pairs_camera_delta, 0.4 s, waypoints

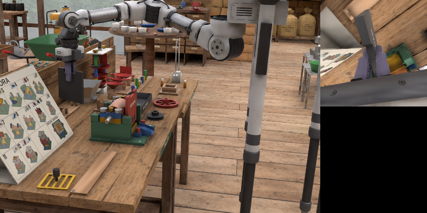R -351 -114 1647, -4 95 30, 56 -23 80, 10. Base. Camera 1399, 2 -95 -30

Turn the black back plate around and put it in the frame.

position x=+39 y=-13 z=-25 rotation rx=+1.1 ry=-32.2 rz=-10.3 grip=-10 | base forward=+0 left=+0 turn_left=+0.0
